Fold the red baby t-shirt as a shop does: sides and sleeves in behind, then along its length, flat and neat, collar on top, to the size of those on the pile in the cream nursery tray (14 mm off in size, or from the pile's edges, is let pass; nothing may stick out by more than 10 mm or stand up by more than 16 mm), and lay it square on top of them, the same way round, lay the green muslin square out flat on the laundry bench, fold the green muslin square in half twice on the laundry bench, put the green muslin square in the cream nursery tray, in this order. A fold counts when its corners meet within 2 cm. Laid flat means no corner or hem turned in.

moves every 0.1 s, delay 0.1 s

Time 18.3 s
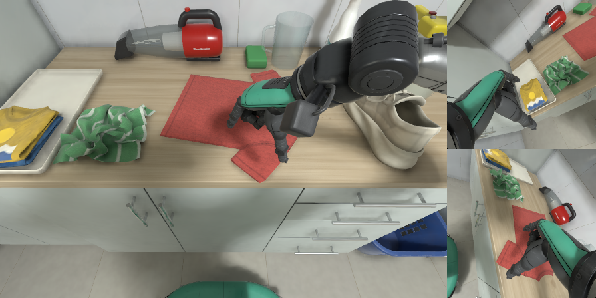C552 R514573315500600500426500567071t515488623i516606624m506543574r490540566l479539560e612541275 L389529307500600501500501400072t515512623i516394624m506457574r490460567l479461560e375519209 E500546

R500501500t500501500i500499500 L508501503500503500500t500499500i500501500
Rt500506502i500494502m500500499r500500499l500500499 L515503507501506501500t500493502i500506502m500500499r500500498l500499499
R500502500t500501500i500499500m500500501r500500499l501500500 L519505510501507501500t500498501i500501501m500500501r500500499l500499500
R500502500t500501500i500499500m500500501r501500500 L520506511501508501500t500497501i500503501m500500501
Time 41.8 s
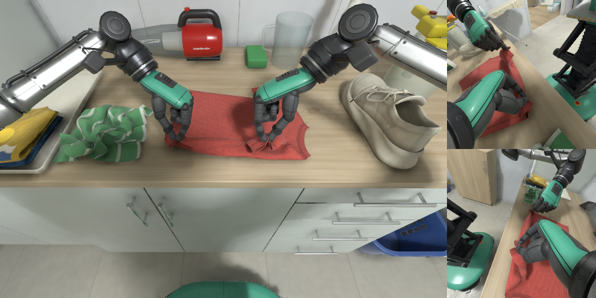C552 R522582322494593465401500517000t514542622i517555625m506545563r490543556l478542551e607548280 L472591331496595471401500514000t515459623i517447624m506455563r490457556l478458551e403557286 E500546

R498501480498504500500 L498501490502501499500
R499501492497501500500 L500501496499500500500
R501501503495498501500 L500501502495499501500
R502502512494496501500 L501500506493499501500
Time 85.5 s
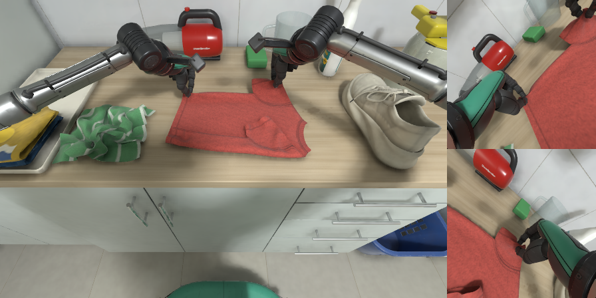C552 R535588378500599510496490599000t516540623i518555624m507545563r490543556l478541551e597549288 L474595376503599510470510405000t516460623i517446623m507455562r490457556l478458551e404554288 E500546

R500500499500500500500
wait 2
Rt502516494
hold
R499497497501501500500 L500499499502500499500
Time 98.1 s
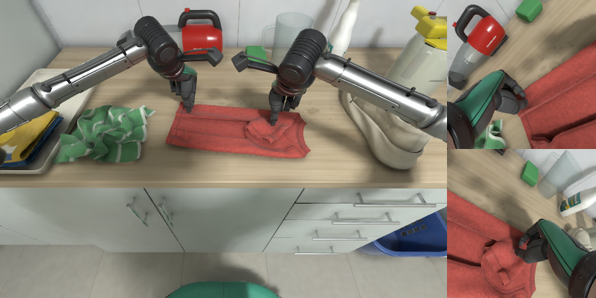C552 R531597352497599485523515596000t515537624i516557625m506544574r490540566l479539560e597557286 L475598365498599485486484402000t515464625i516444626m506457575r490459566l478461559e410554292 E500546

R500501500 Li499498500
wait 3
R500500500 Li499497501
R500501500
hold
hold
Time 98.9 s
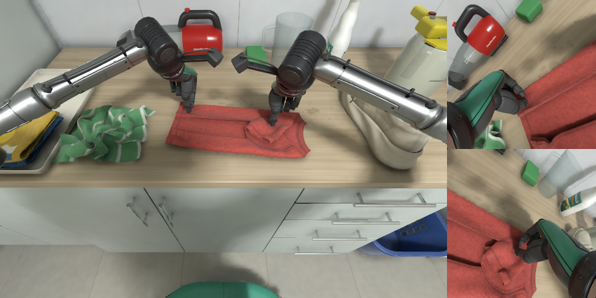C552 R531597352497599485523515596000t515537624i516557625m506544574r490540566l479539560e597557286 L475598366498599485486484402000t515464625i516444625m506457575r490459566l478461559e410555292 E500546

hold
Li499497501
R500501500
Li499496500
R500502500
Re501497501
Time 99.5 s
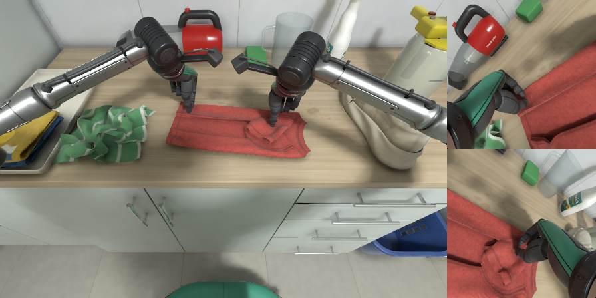C552 R531598352497599485523515596000t515537624i516557625m506544574r490540566l479539560e597557286 L475598365498599485486484402000t515464625i516443625m506457575r490459566l478461559e410555292 E500546

hold
Lt500498500
Lt501493498i501503499m500500498r500500499
R500501499t500497500i500504500 Lt500494498
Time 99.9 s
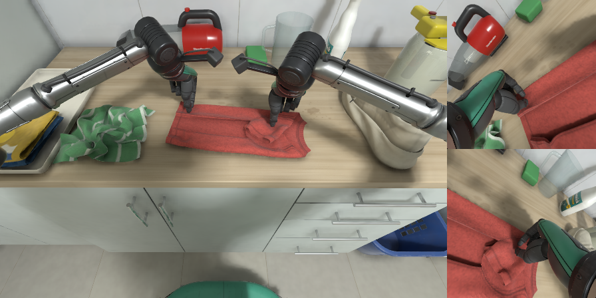C552 R531598352497599485523515596000t515537624i516557625m506544574r490540566l479539560e597556286 L475598365498599485486484402000t515463625i516443625m506457575r490459566l478461559e410555292 E500546

R500500498 L500500499t500499499i500501500m500500499r500501500
R499500497499500500500t500494500i499507501 L500500497t500507501i499495501m500500501
R499500497t500494500i499507501 L499500497501500500500t500509501i499494501r500500501
R499500497t500492500i498509501 L499500497t500509501i499491501
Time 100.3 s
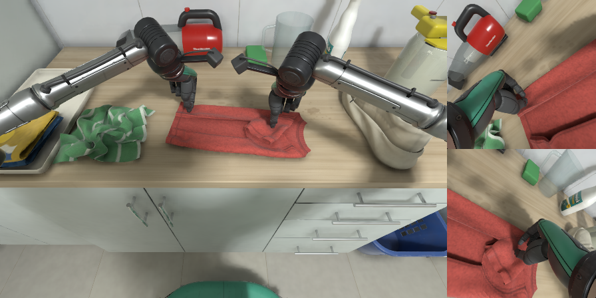C552 R531598351497599485523516596004t515533624i516560625m506544574r490540566l479539560e597556286 L475598365498599485486485402000t515462624i516443625m506456574r490460565l478461559e409555291 E500546

R499500497t500496500i499508500 L500500497501500500500i499492501
R499500497t500496500i499510500 L500500497501500500500t499505500i498490501
R500501497 L500500498502500499500t500503500
R500500497t500496500i499510500 L500500498t500505500i499490500
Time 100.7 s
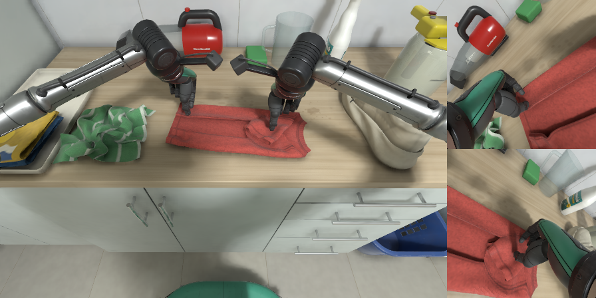C552 R531597350497599485523516596013t515527624i515567625m506544574r490540566l479539560e598556286 L475598364498599487486487402008t515470624i515436625m506456574r490460566l478461559e408555291 E500546

R500500497501500500500 L499501497502500500500i499491500
R499501497t500495500i499509500 L499501498502500500500t500507500i499490500
R499501497502500500500 L500501498t500504500
R499501498t500495500i500508500 L500501497501500500500t500504500i499493500
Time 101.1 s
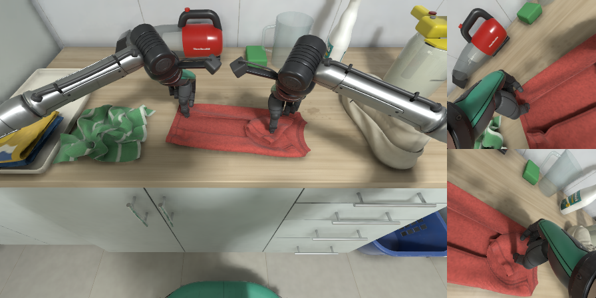C552 R530597349497599486523514596021t515523624i514575625m506544574r490540566l479539560e598556285 L475598363499599490486490402018t515475624i515428625m506456574r490460566l478461559e406555289 E500546

R500501498501500499500 L500501497502500500500
R500501497501500499500t500495500i500508500 L499501498t500504500i500494500
R499501497501500500500 L499501498501500499500t500503500i500496501
R499501497501500500500t500495500i500507500 L500500498t500504500i500495501
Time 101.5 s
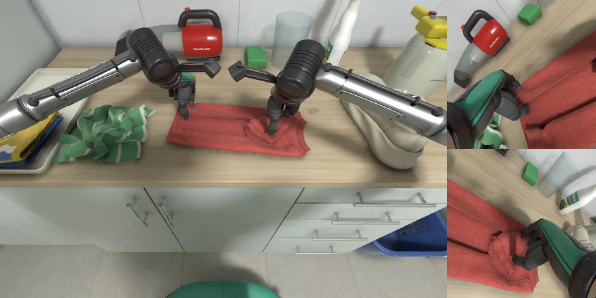C552 R530597347497599489523512597029t515518624i515581625m506544574r490540566l479539560e599557284 L475598361499600492486492401024t515479624i514423625m506456574r490460566l478461559e405556288 E500546

R500501497501500500500i500505501 L500501498501500500500i500496501
R500501497501500500500t501495500i501506500 L500501498t500504500i501495500
R499501498i501504500 L500501497501500500500
R499501498t500495500i500505500 L500501497t500504501i501496500
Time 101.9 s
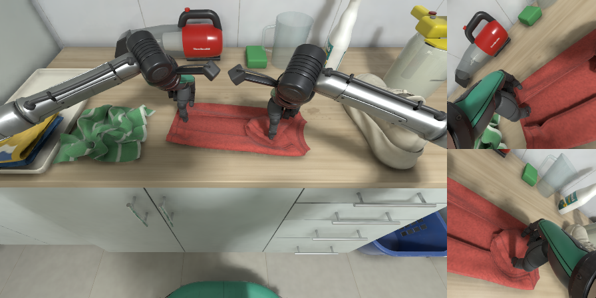C552 R530597346497600491523510597036t515513624i515586625m506544574r490540566l479539560e600557284 L475598360499600494486494401030t515483624i515418626m506456574r490460566l478461559e404556287 E500546

R499500497501500499500i500504500 L499501498t500503500
R499500497t500495500i501505500 L500501499500500500500i500499500
R499501497 L500501499i500501500
R499501497t500495500i500505500 Li500502500
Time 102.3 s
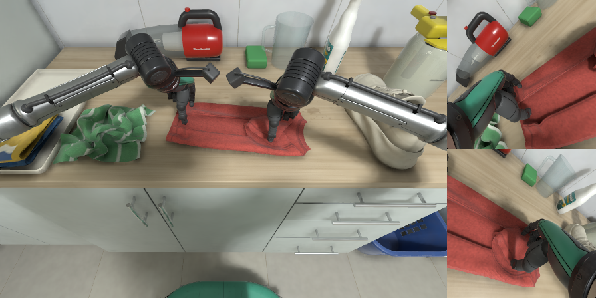C552 R530597345498600492523508597043t515509624i515590625m506544574r490540566l479539560e600557283 L475598360499600495486495401035t515486624i515416625m506456574r490460566l478461559e403556286 E500546

R499500497501500500500i500503500 Li500503500
R499500498t500495500i500504500 Li500504500
R499500498 Li500504500
R499500497501500500500t500495500i500505500 Li500504500
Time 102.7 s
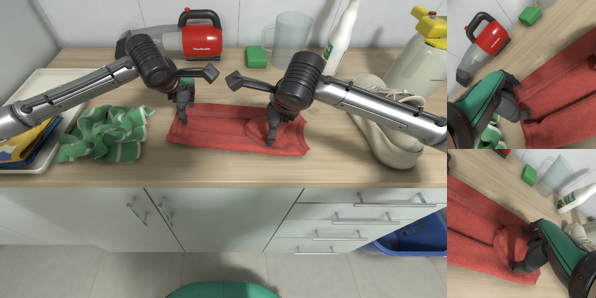C552 R529598344498600493523507597050t515504624i515595625m506544574r490540566l479539560e600557283 L474598359499600495486495401034t515486624i515418625m506456574r490460566l478461559e403556286 E500546

R499500497t500496500
R499500497t500495500i500504500 Li500503500
R500500497500500500500 Li500503500
R500500498
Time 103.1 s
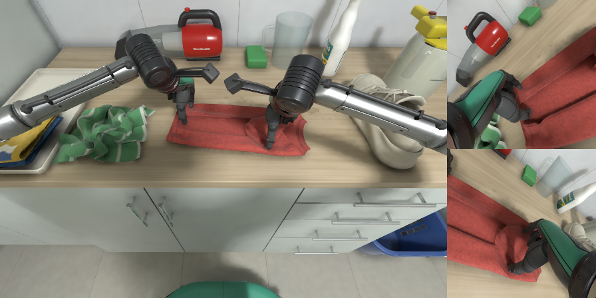C552 R529597342498600494523506597058t515498624i515600625m506544574r490540566l479539560e600558282 L474598359499600495486495401033t515486624i515420625m506456574r490460566l478461559e403556286 E500546

hold
Ri500499500
Ri500498500
Ri500497500
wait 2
Ri500498501
L500499500
R500498500 L500497500
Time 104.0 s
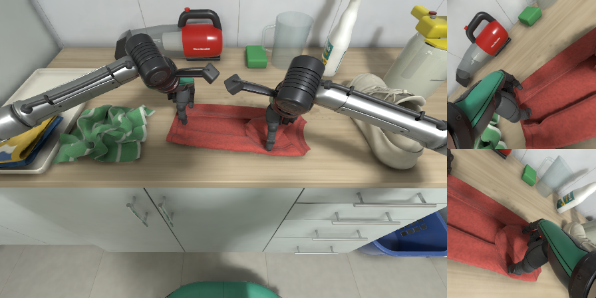C552 R529598342498600494524506597059t515497624i515598625m506544574r490540566l479539560e601558282 L474598359499600495486495401032t515486624i515421625m506456574r490460566l478461559e403556286 E500546

R500495500 L500495500i501500500
R500493500 L500494500
R500492499 L500492500i500499500
R500491499i500500499 L500491500
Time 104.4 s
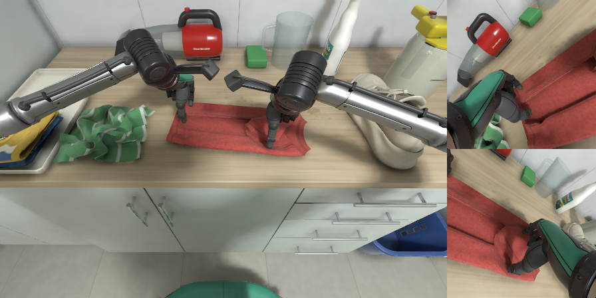C552 R529595342498600494524506597058t515497624i515596626m506544574r490540566l479539560e601557282 L474596359499600495486495401032t515486624i516421625m506456574r490460566l478461559e403556286 E500546

R500490501501498500500t500504500i500497499 L500490500501502500500
R500489503501494500500 L500489502501505500500
R501488507501491500500t500514501i500489501m500500499l500500499 L499488505501508500500
R502487512502489500500t500502500i500496500m500500501l501500500 L498488508501511499500
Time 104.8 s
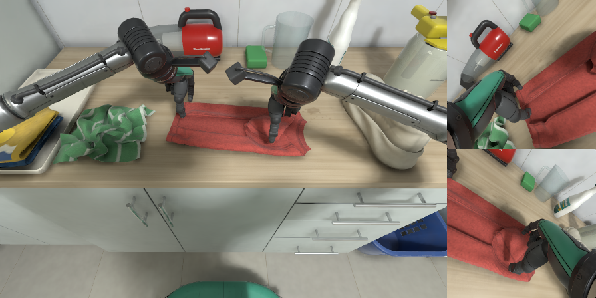C552 R529591343499600495518505598053t515501624i515593625m506544574r490540566l479539560e601556283 L474592360499600496481496402032t515486624i515421625m506456574r490460566l478461559e402554287 E500546

R503487517502489500500t500505500i500494500m500500501 L496489511501511499500e496492500
R504487521502489500500t500502500i500497500m500500501 L495489514502511499500
R505486523502489500500t500509500i500495500e502490502 L495488515502510499500
R505487524502490500500t500509500i500495500e501490503 L495489516501509500500
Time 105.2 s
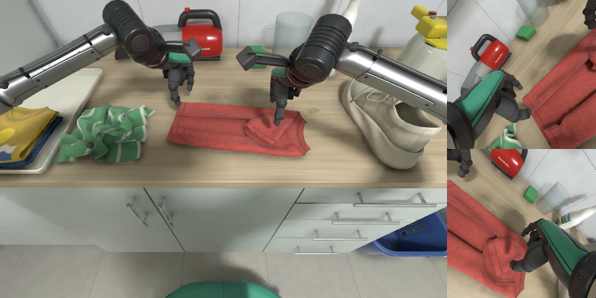C552 R530585351500600498501502600042t515507625i515586625m506544575r490540566l479539560e603553283 L473587365500600498465498407032t515486624i515421625m506456574r490460566l478461559e401551287 E500546

R504488523502492500500t500509500i500496500 L496490515501508500500
R504489520501493500500t500502500i500495500 L497491514501507499500
R503492514501495500500t500502500i500495500 L497494510501505499500
Rt500502500i500495500
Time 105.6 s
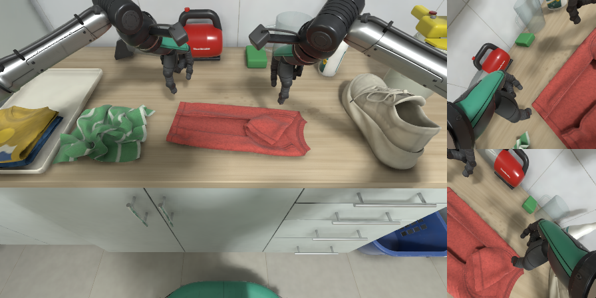C552 R532580360500600499489501599031t515515625i515580625m506544575r490540566l479539560e602549284 L471583372500600499454499411032t515486624i515421625m506456574r490460566l478461559e403549289 E500546

R500499501t500509499i500490499m500500499l500500499
Rt500501500i500498500m500500499l500501500
Rt500509499i500491499
Rt500496500i500505500
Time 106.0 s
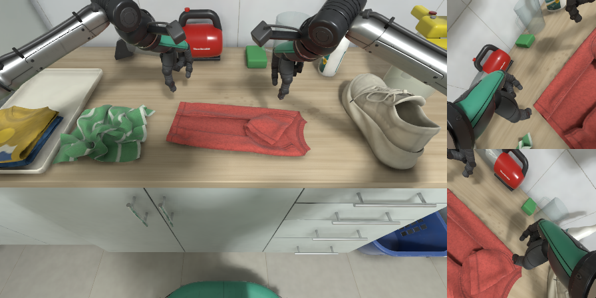C552 R532580361500600500488500599023t515520624i515573625m506544574r490540566l479539559e602549285 L471582372500600500453500412032t515486624i515421625m506456574r490460566l478461559e403549289 E500546

Rt500490501i501512502m499499510r500499504l500499501
Rt500477502i500525502m498512534r499501524l501497513
Rt500473499i505526499m498541548r497524550l499508537
Rt500477497i505520497m498556540r497561550l495540547
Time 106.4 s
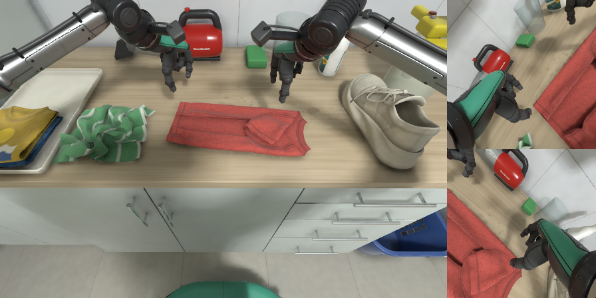C552 R532580361500600500488500599047t515506626i516591627m505546597r490538580l480536567e602549285 L471583372500600500453500412032t515486624i515421625m506456574r490460566l478461559e403549289 E500546

Rm500546518r498560531l492562531
Ri502507498m500525502r500544507l494553508
Rm500513499r501517498l498527495
Rr500508498l500511495
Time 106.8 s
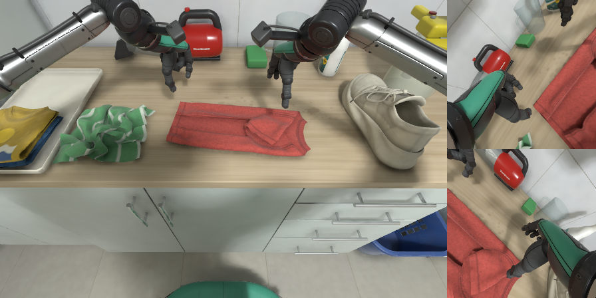C552 R532580361500600500488500599096t515488623i521605624m504600625r487602623l472596606e602549285 L471583372500600500453500412032t515486624i515421625m506456574r490460566l478461559e403549289 E500546

Rl500506497
hold
hold
hold
hold
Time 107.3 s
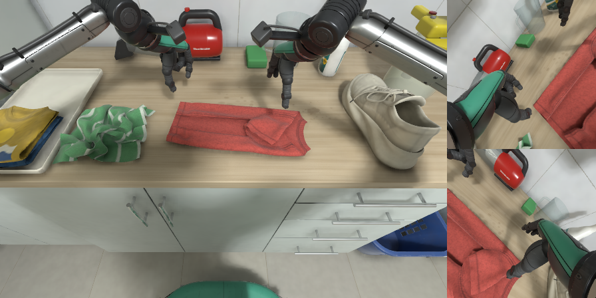C552 R532580361500600500488500599096t515488623i521606624m504606625r487607621l472604602e602549285 L471583372500600500453500412032t515486624i515421625m506456574r490460566l478461559e403549289 E500546

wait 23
R496500499500497500500t500502501i500498501m500498500r500498500l500499500 L493497495t500499500
R492500498500495500500m500497500r500497500l500499501 L486494491500499500500
R490500498500493500500i500498501 L481493488500498500500t500495500i500505500m500500499
R490499498500493500500t500503501i500497501m500497500r500497500l500499500 L480493487500498500500t500498500i500502500m501500500
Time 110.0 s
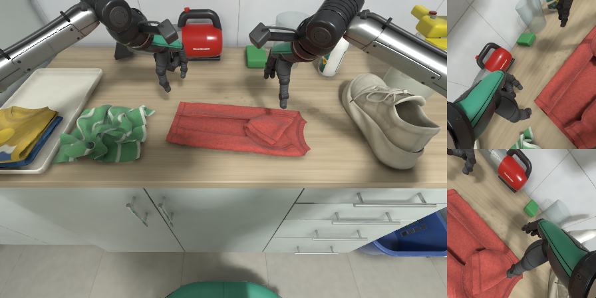C552 R530580361500600500483500599096t515489623i521604625m504604625r487604621l472602604e601549285 L467581370500600500454500411032t515486624i515421625m506456574r490460566l478461559e400549287 E500546

R490499498500492500500t500506502i500497501m500499500 L478492486500498500500t501493499i501507499m500500499r500500499
R489499498500492500500t500512503i500495502m500498501r500496500l500498501 L477492485500497500500t500499500i500501500m500500501r500501500
R487500497500491500500t500503500i500498500m500497500l499500500 L476491484499497500500t500497500i500504500m499500500r500501500
R486500497500490500500t500508501i500498500m500496500r500496500l500497502 L475491484499498500500t500500501i500499501m500500501r500500501
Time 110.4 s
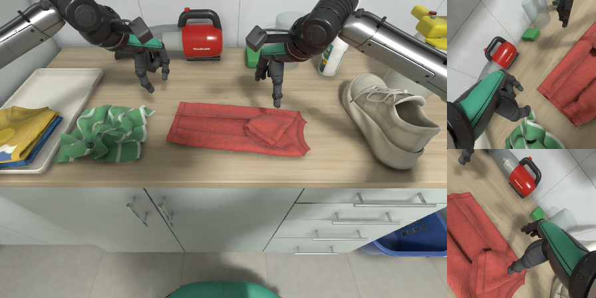C552 R525580360500600500471500596088t515497626i521599626m504602626r487601621l472601604e600550286 L457578363500600501458501409025t515481624i516426625m506457574r490460566l478461559e392548280 E500546

R486500497500490501500t500495499i500501499m500499500l500503499 L475490484500497500500t500497500i500504500m500500499r500499500
R485499497500490501500t500500499i500497499m500495500r500496500l500499501 L475491482499497500500t500499500i500501500m501500500
R485499497500489500500m500495500l500497501 L474490482499497500500
R484499498500489500500t500501499i500496500r500495500l500496502 L474490482500497500500t500499500i500501500m500500501
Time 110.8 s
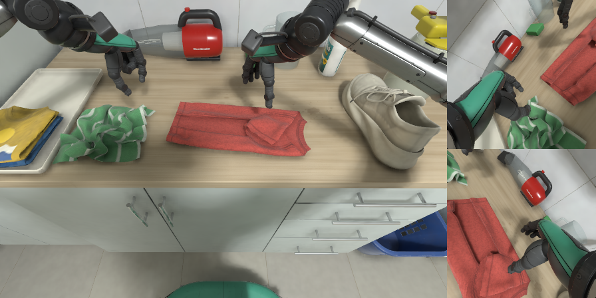C552 R519580359500600500456500590085t515497625i521597625m504598625r487597621l472600604e598550288 L446574356500600500462500408022t515479624i516428625m506457574r490460566l478461559e384545271 E500546

R484500497500489500500t500502499i500496500m500496500 L476491482500497501500t500496500i500505499m499500500
R483500497500488500500t500504500i500494500m500495500r500495500l500497501 L477492482499497501500t500499500i500502500
R483500497500488500500t500505500m500495500l501494503 L479491481499497500500t500495499i500505499
R483500497500488501500t500505500i500495500m500495500r500494500l500496502 L480491481499497500500t501488497i501512497m500500497r500500497l501499498
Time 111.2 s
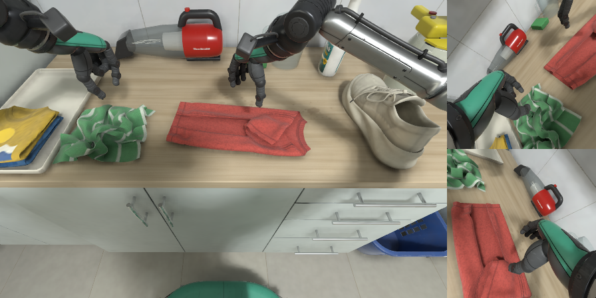C552 R512580358500600500441501581075t515501624i521591625m504592625r488591621l472595607e594551290 L435570348500600500466500406018t515477624i516430625m506457574r490459566l478461559e378541260 E500546

R483500497500488501500t500505500i500496500m500496500l500494502 L482492481499497500500t500498500i500502500m501500500r500501500l501500500
R482500496500488500500t500505500i500495500m500495500r500495500l500494501 L483493482500497500500t500493499i500507499m500500499r500500499l501500499
R482500496500489500500t500505500e490497507 L484493482500497500500t499506502i499493502m500500502r500500502l500500501
R482500497500489500500t500510500i500494500r500496500l500496500 L485493482499497500500l500500501
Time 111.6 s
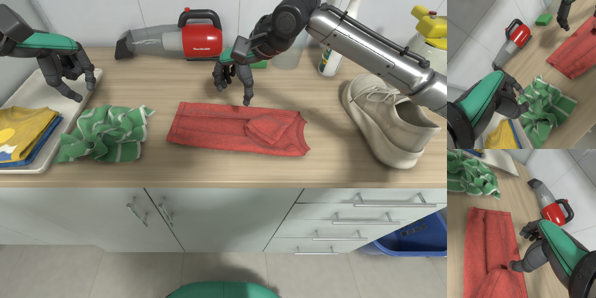C552 R504580356500600500427500568064t515507624i521585625m504586625r488586621l472588609e590551292 L428566340500600501471500404008t516470623i516437624m506457573r490460565l479461558e373536249 E500546

R482501497501490500500t501524497i500487499m500493499 L485493482499498500500
R482502497500490500500t500502500i500496500m500495500r500496500l500496500 L485493483500498500500
R483503497500490500500t500502500i500497500m500497500 L486494483500497500500
R483504497500491501500t499493501i500502501m500498501r500496500l500497500 L487494484
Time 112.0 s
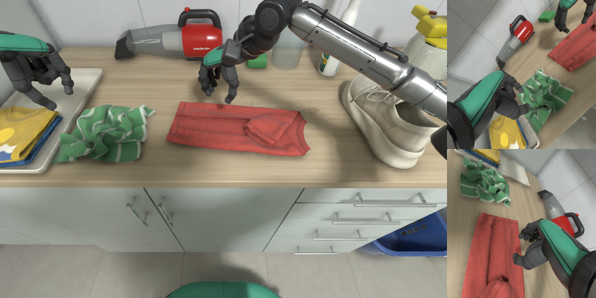C552 R496581355500600500417501556043t516520624i521577625m504580625r488582621l472583609e585551295 L421563332500600501474500403016t515475624i515431625m506457574r490460566l479461559e371530238 E500546

R483505496500491501500m500498500 L487494484499498500500
R483505497500491500500t499500500i500499500l500497500 L488494485499497500500
R483506497500491500500t500503500i500498500r500498500 L489495486500497500500e501495480
R484506497500491500500t501510499i500494499m500498499r500497500l500496500 L490495486500498500500e502495481
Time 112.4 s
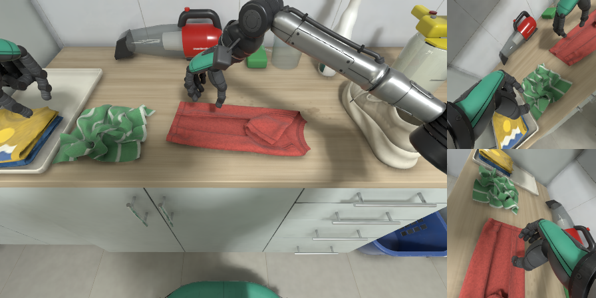C552 R488583354500600500410500544046t515516624i521577625m504578625r488579621l472580609e579552297 L416561325500600500478500402016t515476624i515431625m506457574r490460566l479461559e371525228 E500546

R484506497500491500500t500501500i500499500m500499500 L490495487500498500500
R485506497500492500500t501510498i500494499m500496499r500496500l500497500 L492496488499498500500
R486507498501492500500t500498500i500499500m500499500r500499500 L493496489500498500500
R486507498500492501500t500500501i500498500m500496500r500497500l500497500 L493497489500498500500
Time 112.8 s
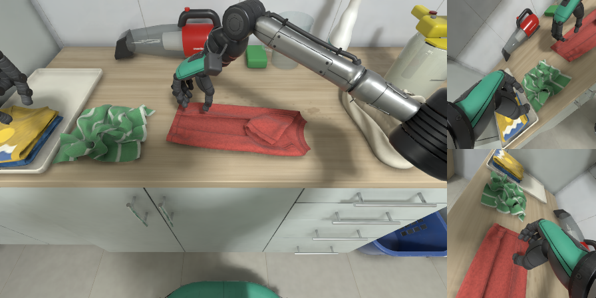C552 R482586352500600500405501532035t516524623i521572625m504576625r488575621l472576609e573553299 L412559319500600500481500402017t515476624i515431625m506457574r490460566l479461559e372522220 E500546

R487506498500493501500t499498501m500501501 L494498490500498500500
R488505498500494500500t500510498i500495499m500498500r500497500l500498500 L495498491
R489505498500494500500t500501500i500499500m500497500 L496497492499498500500
R489505498501494500500t500506499i500497500m500498500r500498500l500498500 L496497493
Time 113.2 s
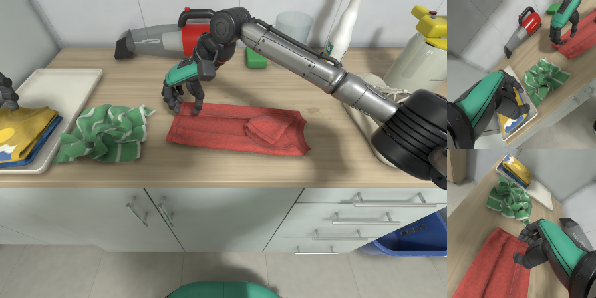C552 R476589352500600499403500522034t515524624i521571625m504575625r488573621l472574609e567554300 L409558316500600500484500401017t515476624i515431625m506457574r490460566l479461559e374520214 E500546

R490505498501495500500t501513497i500493499m500495499 L497498494500499500500
R492504499500496500500t500498501i500500501m500497501 L498499495500499500500
R495502499t500504500i500498500m500497500 L499499497
R499500500500499500500t499490502i500504501m500500501
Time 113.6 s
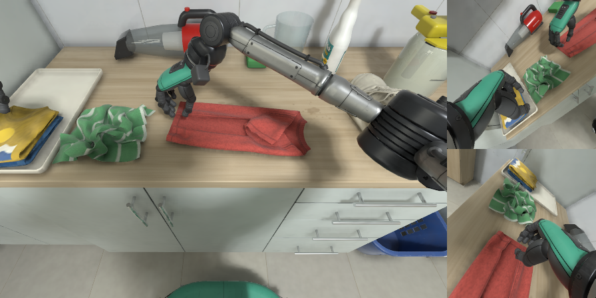C552 R472591351500600500401500514021t516532623i521567625m504570625r488571621l472572609e563555300 L408557313500600500486500401017t515476624i515431625m506457574r490460566l479461559e375519210 E500546

L500500500
hold
R500500499
R500503500
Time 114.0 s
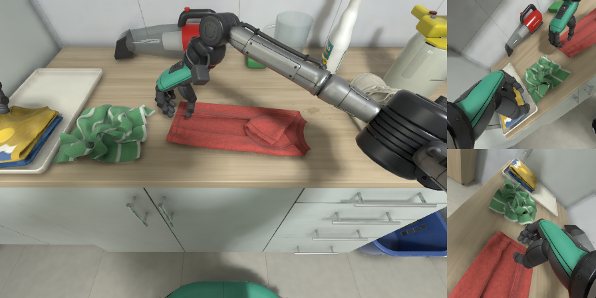C552 R472591351500600500401500514029t515525624i521569625m504570626r488571621l472572609e562555300 L408557313500600500486500401017t515476624i515431625m506457574r490460566l479461559e375519210 E500546

R500506501
R500508502
R501509502
R501510502
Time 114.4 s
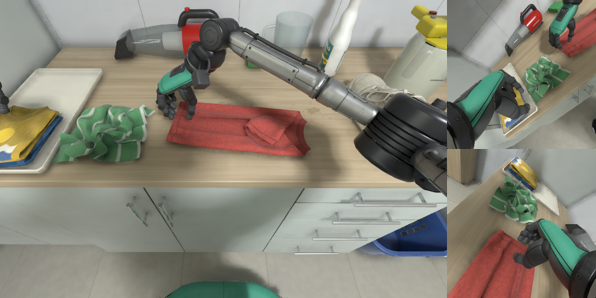C552 R472594352500600500401500514030t515524624i521569625m504570626r488571621l472572609e562556300 L408557313500600500486500401017t515476624i515431625m506457574r490460566l479461559e375519210 E500546

R500509501
R500508501
R500507501
R500504501
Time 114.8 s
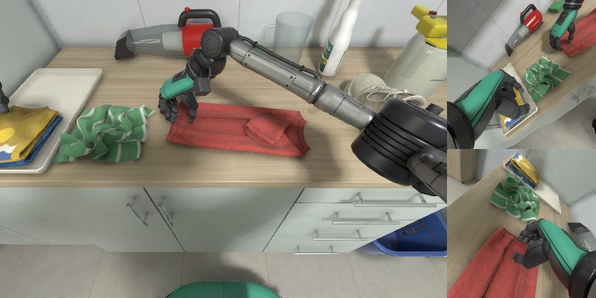C552 R472598352500600500401500514030t515524624i521569625m504570626r488571621l472572609e561557300 L408557313500600500486500401017t515476624i515431625m506457574r490460566l479461559e375519210 E500546

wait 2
Rt500501500r500498500l500497500
Rt501509498i500496499m500498499r500493500l500493500
Rt502517496i500492498m500495499
Rt502521494i500489497m500494498
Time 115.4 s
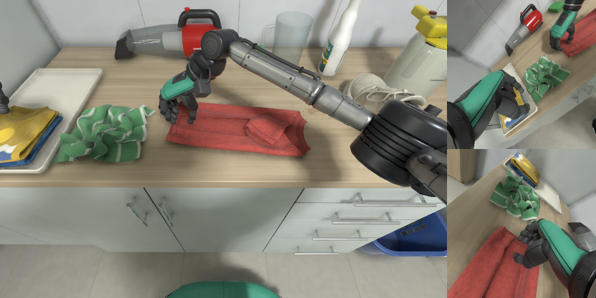C552 R472598352500600500401500514028t515526624i521568625m504569625r488568621l472569609e561558299 L408557313500600500486500401017t515476624i515431625m506457574r490460566l479461559e375519210 E500546

Rt501516495i500491498m500495499r500498500
Rt501510497i500493499m500496499r500497500l501498500
Rm500496500l501497500
R500500500t500504499i500496499m500496499r500496500l500496500
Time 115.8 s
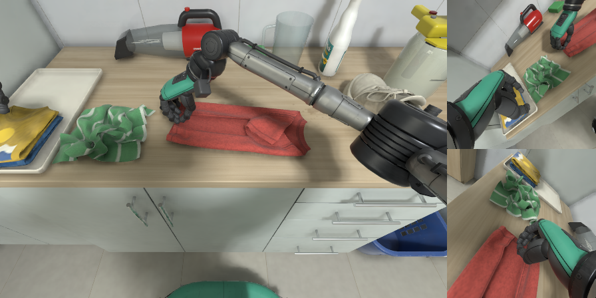C552 R472598352500600500401500514000t517546619i521558623m504563624r488563621l472565609e561558299 L408557313500600500486500401017t515476624i515431625m506457574r490460566l479461559e375519210 E500546

Rt500505499i500495499m500496500r500496500l500496500
Rt500505498i500494498
Rt501506498m500497500r500497500l500497500
Rt501507498i499493498m500497500r500497500l500497500
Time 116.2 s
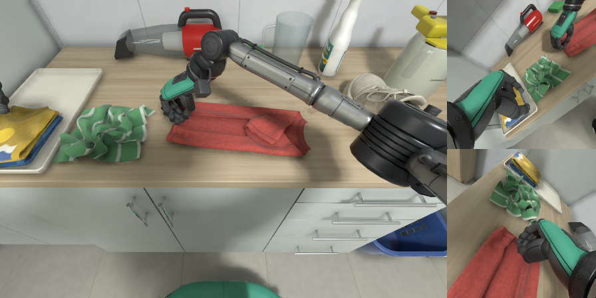C552 R472598352500600500401500514000t516548619i521557623m504558623r488558621l472560609e561558299 L408557313500600500486500401017t515476624i515431625m506457574r490460566l479461559e375519210 E500546

hold
Ri499492498m500498500r500498500l500498500
Rt501508497i499491497m500497499r500498500l500498500
Ri500490497r500498500
Rt502509496r500498500l500498500
Rr500498500
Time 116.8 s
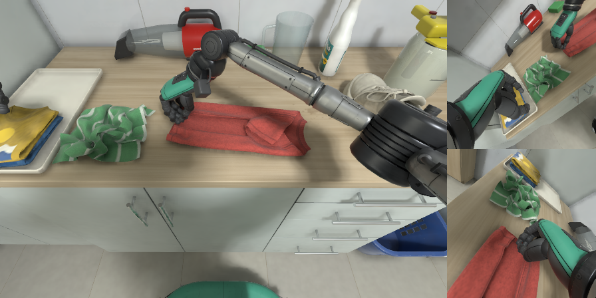C552 R472598352500600500401500514000t515548620i521556624m504554623r488554621l472556609e561558299 L408557313500600500486500401017t515476624i515431625m506457574r490460566l479461559e375519210 E500546

Rt502509496i499490496m500498499
hold
hold
Rm500498500l500499500
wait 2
R500499500t502510496i499489496m500498499r500499500
R500497500
R501495500
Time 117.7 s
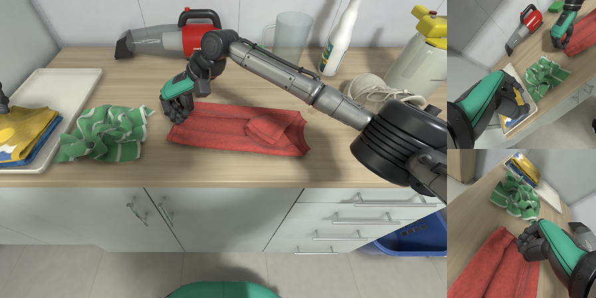C552 R472598352500600500401500514000t516549620i521556625m504553623r488552621l472554609e561558299 L408557313500600500486500401017t515476624i515431625m506457574r490460566l479461559e375519210 E500546

R501494499
R501493499t502510495m500498499r500499500l501499500
R501492500e502494502
R501492500t499494504i500497501m500499502r500496500l500495500e502493502
